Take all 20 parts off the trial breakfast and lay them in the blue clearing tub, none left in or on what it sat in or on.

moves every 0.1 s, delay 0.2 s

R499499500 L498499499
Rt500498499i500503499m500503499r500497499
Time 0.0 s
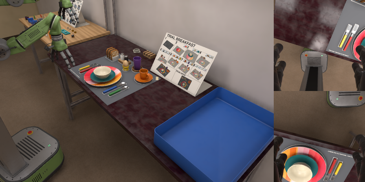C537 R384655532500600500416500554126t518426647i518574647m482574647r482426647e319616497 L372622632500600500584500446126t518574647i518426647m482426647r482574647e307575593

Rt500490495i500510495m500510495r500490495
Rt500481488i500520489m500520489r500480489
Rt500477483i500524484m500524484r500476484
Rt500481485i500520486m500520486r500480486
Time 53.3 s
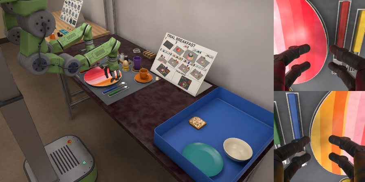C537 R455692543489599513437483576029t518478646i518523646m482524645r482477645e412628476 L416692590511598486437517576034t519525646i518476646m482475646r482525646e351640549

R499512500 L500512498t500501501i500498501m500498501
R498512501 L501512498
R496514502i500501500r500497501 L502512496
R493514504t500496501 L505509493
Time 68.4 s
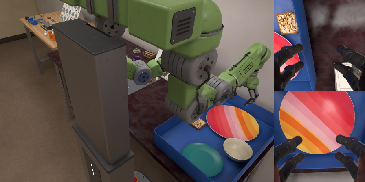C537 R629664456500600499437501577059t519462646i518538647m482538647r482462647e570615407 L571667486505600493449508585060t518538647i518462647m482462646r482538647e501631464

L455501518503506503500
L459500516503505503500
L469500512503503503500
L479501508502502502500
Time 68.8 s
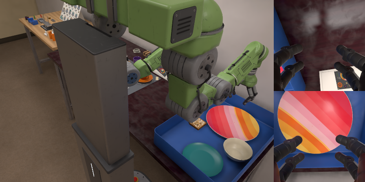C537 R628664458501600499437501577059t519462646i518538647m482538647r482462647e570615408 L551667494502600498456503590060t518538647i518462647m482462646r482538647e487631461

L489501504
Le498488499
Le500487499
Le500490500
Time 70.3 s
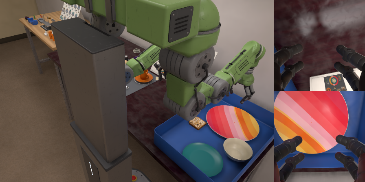C537 R625664462500600500436501577059t519462646i518538647m482538647r482462647e566615413 L540667500500600501458499591060t518538647i518462647m482462646r482538647e476629462

B496542511
B495547512
B495551513
B495555514
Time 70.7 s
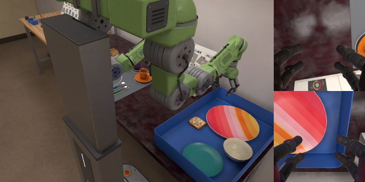C537 R611664478501600499434501575059t519462646i518538647m482538647r482462647e555615426 L525667513500600500455500589060t518538647i518462647m482462646r482538647e463629473

B495558515
B494561516
B493563517
B493566517
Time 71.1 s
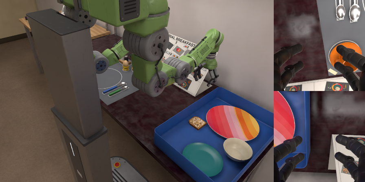C537 R591664500501600499431501572059t519462646i518538647m482538647r482462647e536615446 L503667532500600500451500587060t518538647i518462647m482462646r482538647e443629489

B494566517
B494566517
B493565517
B493564517
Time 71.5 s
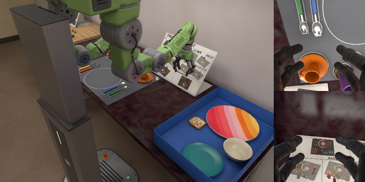C537 R564664525501600499427501568059t519462646i518538647m482538647r482462647e513615469 L475667553500600500447500585060t518538647i518462647m482462646r482538647e418629507

B494563516
B494560515
B494557515
B495554514
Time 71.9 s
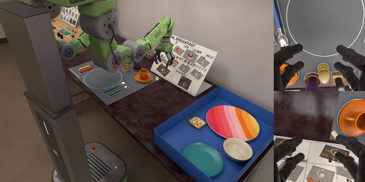C537 R537664549501600499424501564059t519462646i518538647m482538647r482462647e489615490 L447668572500600500443500582060t518538647i518462647m482462646r482538647e392629523

B496550513
B496545512
B496540510
B496535509
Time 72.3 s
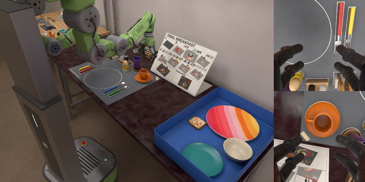C537 R513664569501600499421501561059t519462646i518538647m482538647r482462647e468615507 L422668588500600500439500579060t518538647i518462647m482462646r482538647e370629536

B497529508
B498523506
B499517504
B499510503
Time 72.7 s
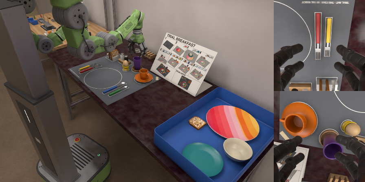C537 R497664581501600499419501559059t519462646i518538647m482538647r482462647e454615518 L405668597500600500437500578060t518538647i518462647m482462646r482538647e354629543

B500504501
hold
hold
hold
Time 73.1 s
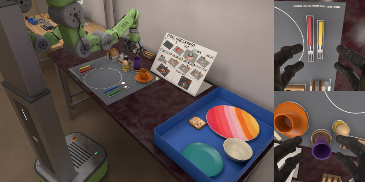C537 R492664584501600499419501558059t519462646i518538647m482538647r482462647e449615521 L400668600500600500436500577060t518538647i518462647m482462646r482538647e350629546

hold
hold
R502499506t500497500i500503500m500503500r500497500 L496508501t500497500i500503500m500503500r500497500
R506500514 L494517502t500491500i500508500m500508500r500492500e497506498
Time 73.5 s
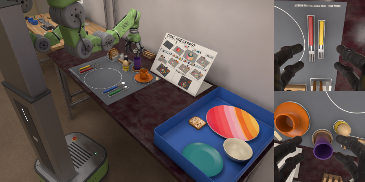C537 R493664584501600500419501558059t519462646i518538647m482538647r482462647e449615521 L400667599500600500436500577060t518538647i518462647m482462646r482538647e350629546

R510504522i500503500 L495524502t500488500i500512500m500512500r500488500
R512510526501500500500 L496529501t500488500i500512500m500512500r500488500
R509523519 L497530501i500511500m500511500r500489500
R504535509501500500500 L498530500t500496499i500506499m500505499r500494499
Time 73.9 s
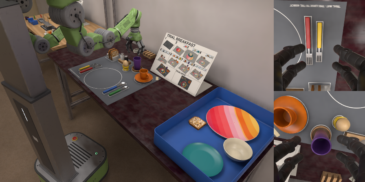C537 R495665590501600499419501558064t519459646i518540647m482540647r482460647e453613527 L398674600500600500436500577046t518531647i518468647m482468646r482532647e348632545

R500536502 L499529499t500498500i500502500m500501500r500498500
R499530499 L499529498i500501500m500501500r500498500
R499522498 L499528499t500496499i500506499m500506499r500494499
R500514498 L499527499t500498500i500502500m500501500r500498500
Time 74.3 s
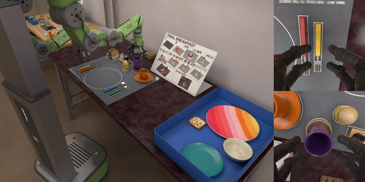C537 R498678596499600499418500558065t519459646i518541647m482541647r482459647e455614531 L398688601500600500436500577029t518523646i518478646m482477646r482522646e347638544

R500507499 L499522499t500498500i500503500m500502500r500498500
L499516499t500500501i500498501m500499501r500502501
L499508500
L499502499i500499500r500501500
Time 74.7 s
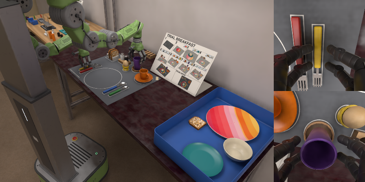C537 R498685596500600500419500558065t519459646i518541647m482541647r482459647e455617531 L398700601500600500436500577023t518520646i518481646m482480646r482519646e346642543

Lt500501500
Li500498500r500502500
Rt500503500i500497500m500497500r500503500 Lt500497500i500502500m500502500r500498500
Rt500508500i500492500m500492500r500508500 Lt500496500i500504500m500504500r500496500
Rt500512500i500488500m500488500r500512500
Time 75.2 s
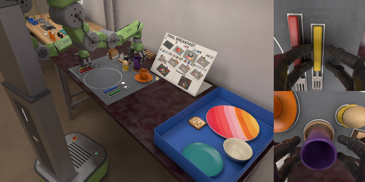C537 R498685596500600500419500558065t519459646i518541647m482541647r482459647e455617531 L398702601500600500436500577023t518520646i518481646m482480646r482520646e346642543

Rt500512500i500488500m500488500r500512500 Lt500495500i500504500m500504500r500495500
Rt500501500i500498500m500498500r500502500 Lt500495500i500504500m500504500r500496500
Rt500504499i500493498m500493498r500507498 Lt500495500i500504500m500504500r500496500
Rt500508498i500486497m500488497r500512497 Lt500495500i500504500m500505500r500495500
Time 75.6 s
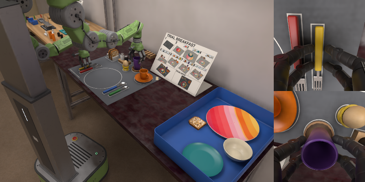C537 R498685596500600500419500558044t519471647i518530647m482530647r482470647e455617531 L398701601500600501436500577016t518516647i518484646m482484646r482515646e346642543

Rt500512497i500482495m500483495r500517495 Lt500495500i500504500m500500501r500500501
Ri500484496m500485496r500516496 Lt500497499i500503499m500503499r500496499
Lt500493497i500509496m500510496r500490496
Lt500489495i500515493m500516493r500484493
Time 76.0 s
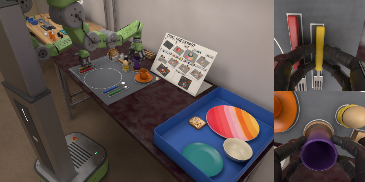C537 R497686595500600500419500558040t519471646i518528646m482527646r482472646e455617531 L398701601500600501436499577011t518514647i518486647m482486647r482514647e346642543

Lt500488495i500516493m500517493r500483492
R499497499 L499500498t500489495m500516493
R499489499 L499492498
R500478499 L499481498
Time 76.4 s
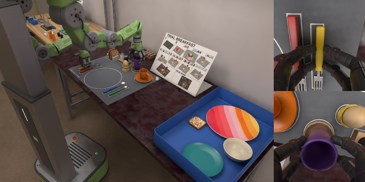C537 R498685596500600500419500558040t519472646i518528646m482527646r482472646e455617531 L398702601500600501436500577009t518513646i518488646m482487646r482512646e346642543

R499464499 L499468499
R498454498 L500458499
R494450494 L500452499
R487454488 L502451499499499501500
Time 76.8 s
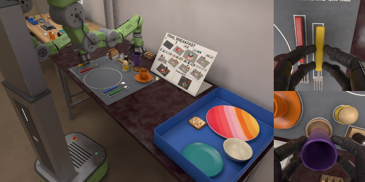C537 R498674596501600500419500558040t519472646i518528646m482527646r482472646e455614530 L398691601501600501436500577009t518512646i518488646m482487646r482512646e346640543

R475470478 L514456499499496501500
R465486468 L528465498499492500500
R460496464 L540479497500489500500
R459499463 L547492496500488500500
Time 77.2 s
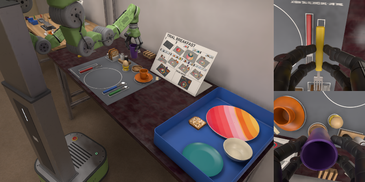C537 R490658588501600501419500558040t519472646i518528646m482527646r482472646e451610525 L402672600500600500433500574009t518512646i518488646m482487646r482512646e350633546

R460501463 L550498496500487500500
R460501464 L551499496500487500500
R461501465e477508465 L550499496500487499500e534487513
R464501467e480510469 L549499497500487498500e533485511
